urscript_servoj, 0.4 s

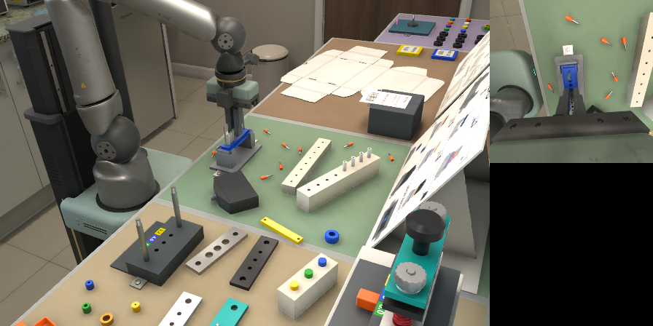R joints -15 -12 6 130 1 63 112, 310 113 78, 0 0 -100, 100 -1 0, 7. Torso joints 352. Camera 824 -751 623, -42 73 -54, 88 46 -6
servoj([-0.2697, -0.2159, 0.1104, 2.2610, 0.0260, 1.0971, 1.9500])
rq_move(239)
set_torso([0.352])

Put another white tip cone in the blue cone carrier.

servoj([-0.2694, -0.2134, 0.1114, 2.2666, 0.0260, 1.0876, 1.9506])
rq_move(214)
